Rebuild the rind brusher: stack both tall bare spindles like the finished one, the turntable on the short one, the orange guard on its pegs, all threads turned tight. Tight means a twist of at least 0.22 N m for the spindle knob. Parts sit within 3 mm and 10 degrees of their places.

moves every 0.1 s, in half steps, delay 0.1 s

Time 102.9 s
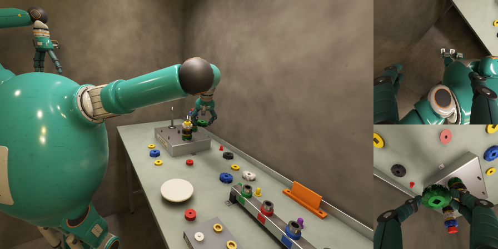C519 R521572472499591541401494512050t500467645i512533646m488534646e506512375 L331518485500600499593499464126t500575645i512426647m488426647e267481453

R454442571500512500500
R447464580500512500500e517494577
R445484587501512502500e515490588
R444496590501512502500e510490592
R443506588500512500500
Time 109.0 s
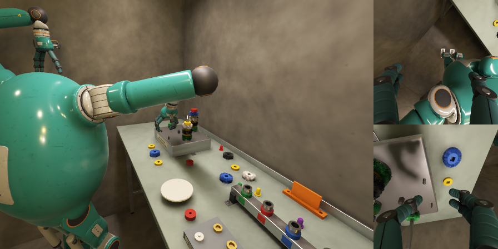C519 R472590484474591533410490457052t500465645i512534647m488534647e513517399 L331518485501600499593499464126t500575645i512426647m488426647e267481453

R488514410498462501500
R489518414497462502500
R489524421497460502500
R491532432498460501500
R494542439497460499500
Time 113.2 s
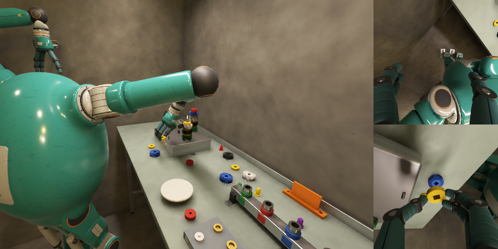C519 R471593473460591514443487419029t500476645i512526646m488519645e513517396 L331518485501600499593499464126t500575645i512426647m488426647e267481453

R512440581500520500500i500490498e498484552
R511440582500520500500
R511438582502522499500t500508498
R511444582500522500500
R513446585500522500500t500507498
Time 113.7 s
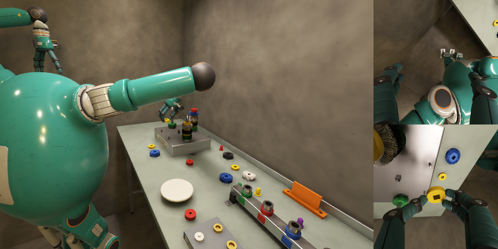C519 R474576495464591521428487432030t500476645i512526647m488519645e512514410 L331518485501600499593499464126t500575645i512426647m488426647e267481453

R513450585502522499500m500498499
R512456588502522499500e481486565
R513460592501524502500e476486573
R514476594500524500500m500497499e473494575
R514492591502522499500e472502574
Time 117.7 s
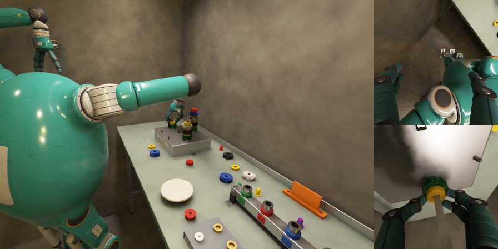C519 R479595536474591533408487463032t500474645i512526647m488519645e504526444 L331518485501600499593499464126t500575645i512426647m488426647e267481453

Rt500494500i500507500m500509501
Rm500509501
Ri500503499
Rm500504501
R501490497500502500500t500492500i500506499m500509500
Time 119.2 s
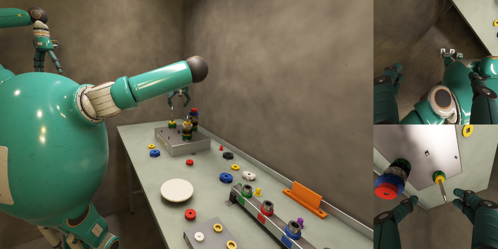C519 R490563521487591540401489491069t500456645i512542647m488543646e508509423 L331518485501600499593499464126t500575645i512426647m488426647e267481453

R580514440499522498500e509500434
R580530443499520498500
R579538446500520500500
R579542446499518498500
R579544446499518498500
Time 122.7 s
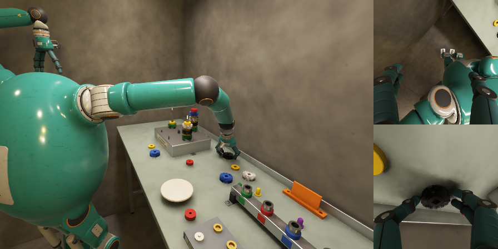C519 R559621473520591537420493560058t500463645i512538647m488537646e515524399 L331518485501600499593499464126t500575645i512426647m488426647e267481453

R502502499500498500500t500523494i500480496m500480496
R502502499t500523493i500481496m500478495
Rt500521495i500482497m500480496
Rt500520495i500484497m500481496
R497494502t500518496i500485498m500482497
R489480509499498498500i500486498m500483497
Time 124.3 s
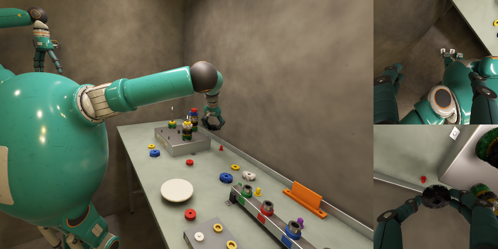C519 R536584490515591539413493549050t500466645i512533646m488534646e512514396 L331518485501600499593499464126t500575645i512426647m488426647e267481453

R433438554500492500500
R429440556500492500500
R428444557500492500500
R428448557501492502500e490476554
R424458559501492502500
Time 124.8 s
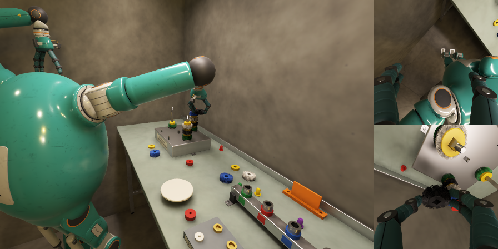C519 R517567504513591540409494542050t500466645i512533646m488534646e511510406 L331518485500600499593499464126t500575645i512426647m488426647e267481453

R420472564500492500500
R419490566500492500500
R417502567500492500500
R418508564500492500500e475490574
R418510564501492502500e470490575
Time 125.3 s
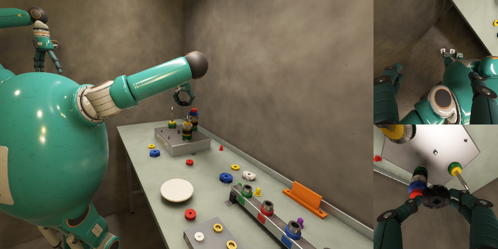C519 R495561522509591540407494535050t500466645i512533646m488534646e506505425 L331518485500600499593499464126t500575645i512426647m488426647e267481453

R428508557501494502500
R450508540500496500500
R472502523
hold
R497500499500498500500
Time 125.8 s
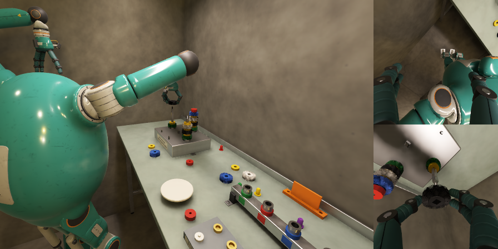C519 R479563534507591541405494531050t500466645i512533646m488534646e500504440 L331518485501600499593499464126t500575645i512426647m488426647e267482454

hold
hold
R501514502
R501526502
R500532500
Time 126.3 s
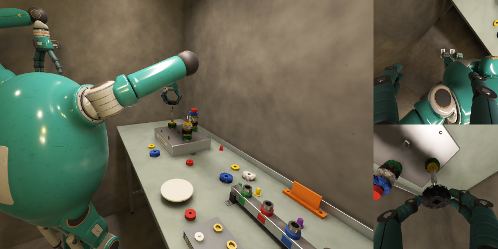C519 R478564534507591541405494530050t500466645i512533646m488534646e500505440 L331518485501600499593499464126t500575645i512426647m488426647e267481453

R500532500
R502534499
R502536499
R500538500
R500544500e500510507
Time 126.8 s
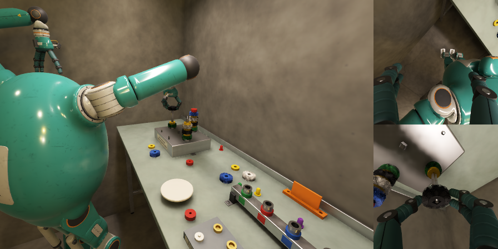C519 R479573534507591541405494530050t500466645i512533646m488534646e501509441 L331518485501600499593499464126t500575645i512426647m488426647e267481454

R500550500
R500556500
R500556500
R500548500
R500536500
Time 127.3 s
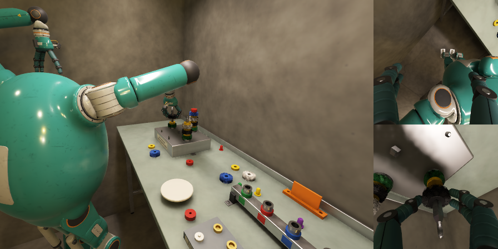C519 R479587534507591541405494530050t500466645i512533646m488534646e501514443 L331518485501600499593499464126t500575645i512426647m488426647e267482454

R500524500t500512498i500492499m500489499
Rt500504500i500497500m500496500
Rt500499500i500501500m500501500
Rt500498500i500502500m500502500
Rt500497500i500503500m500503500
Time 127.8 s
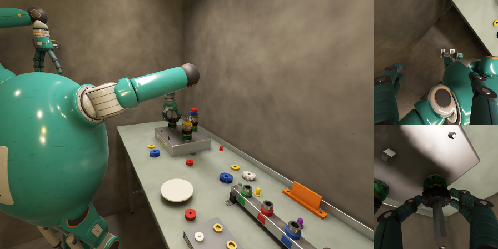C519 R478592534507591541405494530052t500465645i512534647m488535647e502516444 L331518485501600499593499464126t500575645i512426647m488426647e267481453

Rt500496500i500504500m500504500
Rt500494500i500506500m500505500
Rm500503500
Ri500503500m500502500
R500496500t500505500i500495500m500495500
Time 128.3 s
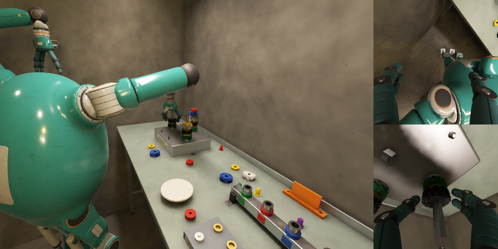C519 R479592534507591541405494530064t500459645i512540647m488540647e502516444 L331518485501600499593499464126t500575645i512426647m488426647e267481454

R500480500t500505500i500495500
R500460500498502501500t500505500i500495500
R500430500496502501500i500498500e491466494
R502404499494502502500t500508499i500494499m500494499e488456493
R504392495494502502500t500502500i500498500m500498500e489456491
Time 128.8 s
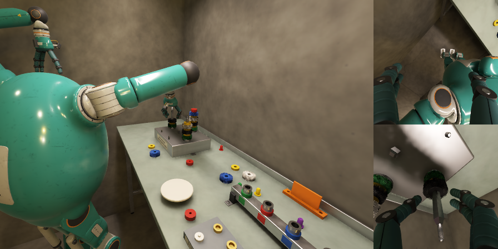C519 R479584534507592539405494531055t500463645i512536647m488536647e501512443 L331518485501600499593499464126t500575645i512426647m488426647e267481453

R513404484491504501500t500507499i500494499m500494499e493464486
R535426465491504501500t500497500i500501500m500501500e507474467
R554458443492502503500e521488448
R567490427492502503500t500496501e530500433
R573498421494504502500e528502426
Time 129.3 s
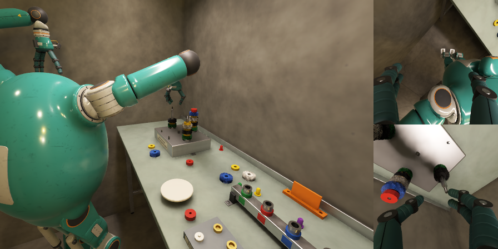C519 R486562527506594532406495534049t500466645i512532646m488533646e502504436 L331519485500600499593499464126t500575645i512426647m488426647e267482454

R573512418491504501500
R573512421493502500500
R574512420493502500500
R574510420492502503500
R573510418492502503500
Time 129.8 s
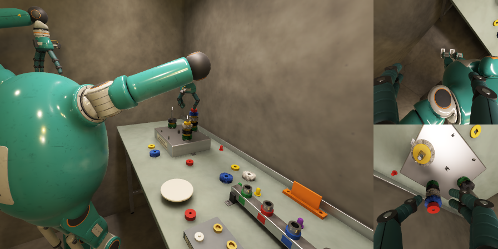C519 R506563505506596527407496537052t500465646i512533646m488534646e509507415 L331518485501600499593499464126t500575645i512426647m488426647e267481453

R572508419494504502500
R572508419493504500500
R573510421493502500500
R574510420492502503500
R574510420492502503500
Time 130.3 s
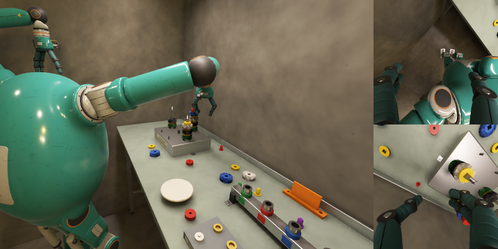C519 R526566483505598520408497539052t500465646i512533646m488534646e511510397 L331518485501600499593499464126t500575645i512426647m488426647e267481453

R574510420493502500500
R573510421493504500500
R573508421494504502500
R572512419492502503500
R571520422491502501500
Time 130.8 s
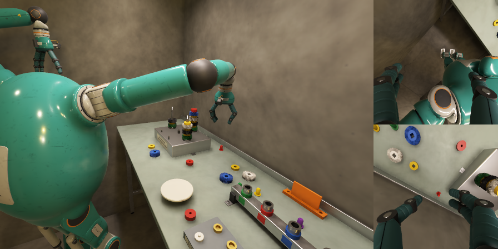C519 R547569461503599514409497542052t500465646i512533646m488534646e510512387 L331518485501600499593499464126t500575645i512426647m488426647e267481453

R564536429491504501500
R546564450491504501500
R529588471493502500500
R512602490494502502500
R503608498494502502500e508510533
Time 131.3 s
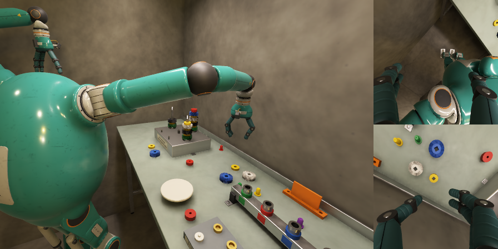C519 R561582445502600507410499544052t500465646i512533646m488534646e511515386 L331518485501600499593499464126t500575645i512426647m488426647e267481453

R501608502494502502500e510512541
R501600504494502502500
R499582498
R500554500497502499500
R502524499
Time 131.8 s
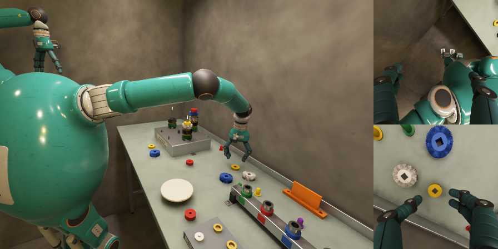C519 R562610445499600501411499546052t500465646i512533646m488534646e513520397 L331518485501600499593499464126t500575645i512426647m488426647e267481453

hold
R498500501
R498500501
hold
R502504503500504500500
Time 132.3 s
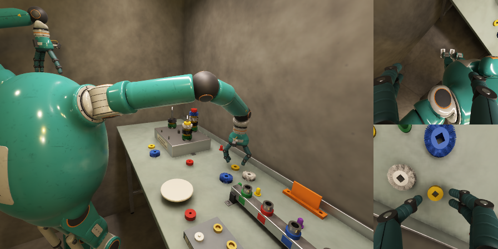C519 R562613445500600500411500546052t500465646i512533646m488534646e514521398 L331518485501600499593499464126t500575645i512426647m488426647e267481453

R503512505500506500500
R505526504500506500500
R504536502
R501534502500502500500
R501524502
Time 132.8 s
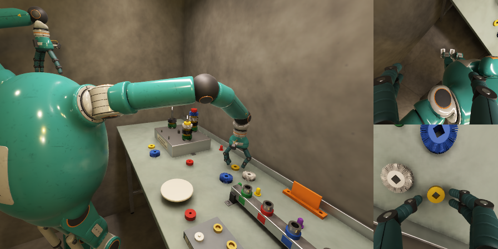C519 R562618446500600500413500550052t500465646i512533646m488534646e514523401 L331518485501600499593499464126t500575645i512426647m488426647e267481453

R502512499
R500506500t500505499i500496500m500496500
R498504501500498500500t500512500i500488501m500488501
R500504500500494500500t500512500
R502504499499494498500t500504500i500497500m500497500
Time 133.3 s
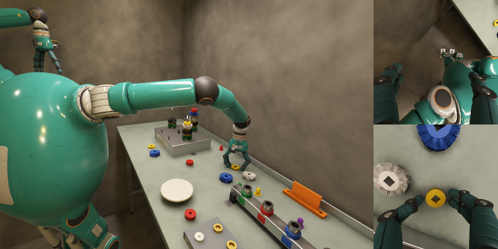C519 R562621446500600501413499550045t500469645i512531646m488531646e515525402 L331518485501600499593499464126t500575645i512426647m488426647e267481453

R502506496499494498500t500514496i500489497m500489497
Rt500518494i500486496m500487496
Rt500519493i500485496m500486496
R501504497i500484496m500486496
Rt500516494i500485496
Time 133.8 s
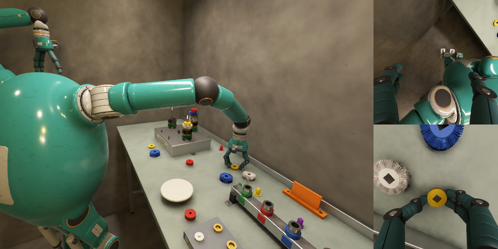C519 R562621446500600501411500546032t500476645i512526646m488525646e515525402 L331518485501600499593499464126t500575645i512426647m488426647e267481453

R499502498
R494488506
R484470515
R470442531500496500500
R461420542
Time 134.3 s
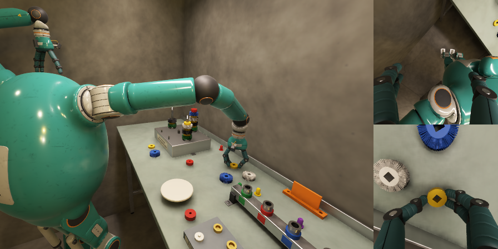C519 R561618448500600501411500546031t500477645i512526646m488524646e514523401 L331518485500600499593499464126t500575645i512426647m488426647e267481453

R455414551498496501500
R453418552498496501500e493468500
R449422557500496500500
R446424560500496500500
R441430563
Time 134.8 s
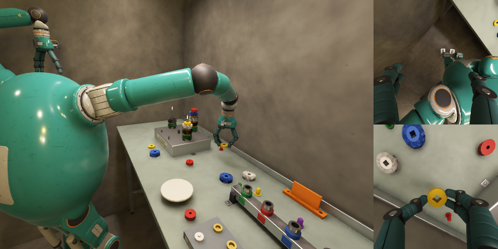C519 R548596461501600500409500542031t500477645i512526646m488524646e512515399 L331518485500600499593499464126t500575645i512426647m488426647e267481453

R440438568499496503500
R436444571499494503500
R435450572
R432456576500496500500e490480554
R431460577500496500500e487478561
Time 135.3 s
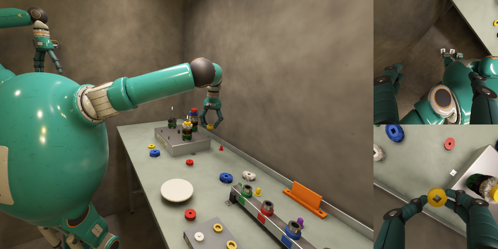C519 R531579479500600500408500539031t500477645i512526646m488524646e511511408 L331518485500600499593499464126t500575645i512426647m488426647e267481453

R430464579500496500500e483480566
R429470578500496500500e481484570
R430466579501496502500
R429470578501496502500
R429472578501496502500
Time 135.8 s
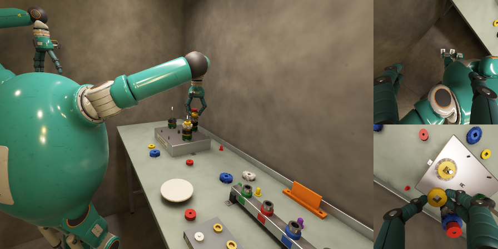C519 R512569501500600500406500535031t500477645i512526646m488524646e506506426 L331518485501600499593499464126t500575645i512426647m488426647e267481453

R428474581500496500500e460488577
R427478582500496500500e453490581
R427482582502496499500e449496579
R428492581502496499500e445504580
R431500577500496500500e441510577
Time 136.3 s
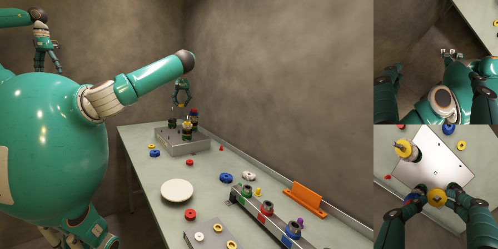C519 R492563522500600500405500532031t500477645i512526646m488524646e494504448 L331518485500600499593499464126t500575645i512426647m488426647e267481453

R446508557500496500500e453512560
R465510537e469510537
R484504520
hold
hold
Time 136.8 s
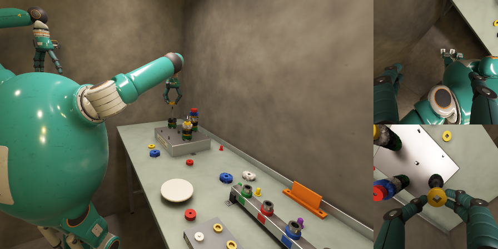C519 R479564536500600500404500529031t500477645i512526646m488524646e483506461 L331518485501600499593499464126t500575645i512426647m488426647e267481453

hold
R502506499500502500500
R503516498500504500500
R503528498
R502534499
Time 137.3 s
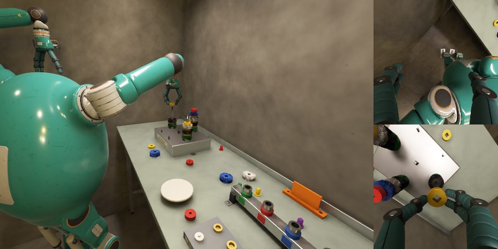C519 R479565536500600500405500531031t500477645i512526646m488524646e484507461 L331518485501600499593499464126t500575645i512426647m488426647e267481453

R500538500
R500540500
R501542502
R500546500
R500552500e503516505
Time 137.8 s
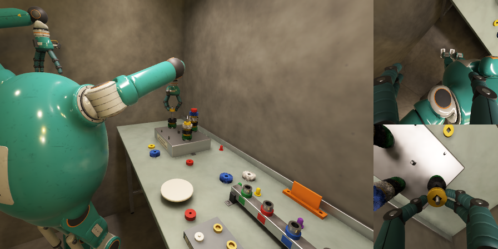C519 R480576536500600500405500531031t500477645i512526646m488524646e486511461 L331518485501600499593499464126t500575645i512426647m488426647e267481453

R500554500
R500542500
R500528500t500512496i500489497m500490497
Rt500504499i500496499m500497499
Rt500499500i500501500m500501500
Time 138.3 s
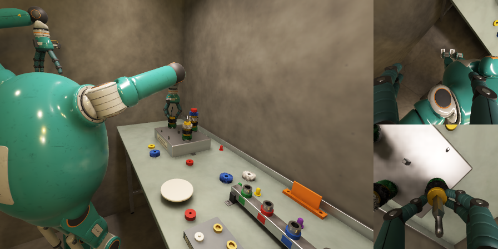C519 R480588536500600500405500531031t500476645i512526646m488525646e487516462 L331518485501600499593499464126t500575645i512426647m488426647e267481453

Rt500498500i500502500m500502500
Rt500497500i500503500m500503500
Rt500496500i500504500m500504500
Rt500494500i500506500m500506500
hold
hold
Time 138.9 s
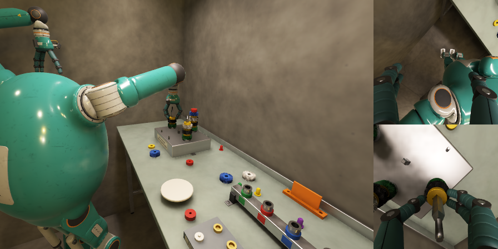C519 R480588536500600500405500531042t500471645i512530646m488529646e487516462 L331518485501600499593499464126t500575645i512426647m488426647e267481453

R500480500500502500500t500495500i500504500m500504500
R500456500t500488500i500511500m500511500
R500426500500504500500i500509500
R502404496498506501500e488456493
R509394489500508500500i500503500e490448485
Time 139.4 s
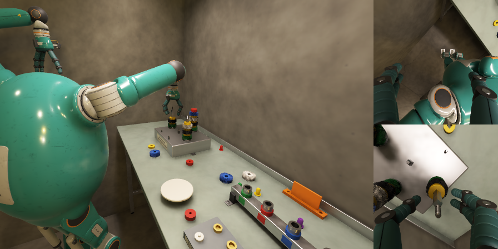C519 R480579536500600500406500533063t500459645i512540646m488539646e486513462 L331518485501600499593499464126t500575645i512426647m488426647e267481453

R519398478500508500500e501454476
R535412458500510500500e519460459
R551438440498510501500e534470442
R564466427500510500500e546478429
R569494419500508500500e553490420
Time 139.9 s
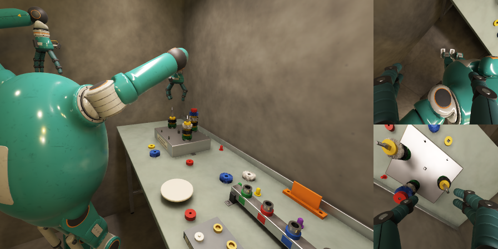C519 R487554527500600500409500541069t500456645i512543646m488542646e489501452 L331518485501600499593499464126t500575645i512426647m488426647e267482454

R569520416498508501500e553504420
R567528420498506501500e547510422
R568534422500506500500e541514420
R568538422500506500500e536518424
R567536420500506500500e529514424
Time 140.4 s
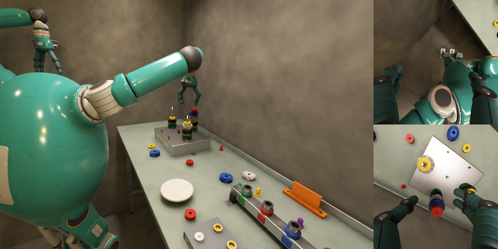C519 R506558505500600500412500547069t500456645i512543646m488542646e503501430 L331518485501600499593499464126t500575645i512426647m488426647e267482454

R567538420497506499500
R568536422499506498500
R567536420500506500500
R567536420500506500500
R567536420500508500500
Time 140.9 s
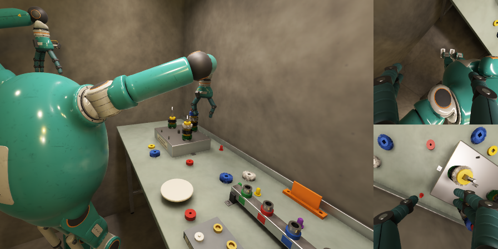C519 R525568483500600500414500552069t500456645i512543646m488542646e510507410 L331518485501600499593499464126t500575645i512426647m488426647e267482454

R567536420500508500500
R567536420500506500500
R568536422499506498500
R568536422499506498500
R567536420500506500500
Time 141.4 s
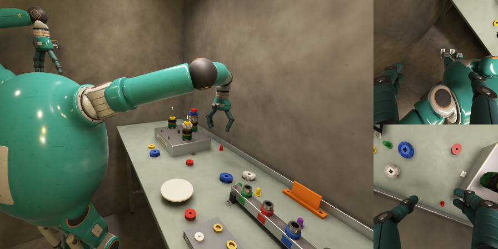C519 R544578462500600500418500557069t500456645i512543646m488542646e511512394 L331518485501600499593499464126t500575645i512426647m488426647e267481454

R567536420500506500500
R566540423500506500500
R565546424499506498500
R561554426499508498500
R557562434500508500500
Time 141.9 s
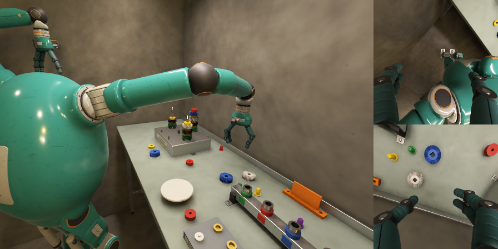C519 R562590440499600500421499562069t500456645i512543646m488542646e511515388 L331518485501600499593499464126t500575645i512426647m488426647e267481454

R545576449500506500500e509518528
R532584462499506498500e510520534
R518572481499506498500
R506552494
R500526500
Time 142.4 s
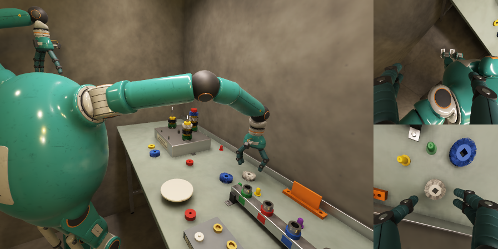C519 R573609428499600500426499567069t500456645i512543646m488542646e514521395 L331518485500600499593499464126t500575645i512426647m488426647e267482454

hold
hold
hold
R500514500502506499500
R500530500501510497500
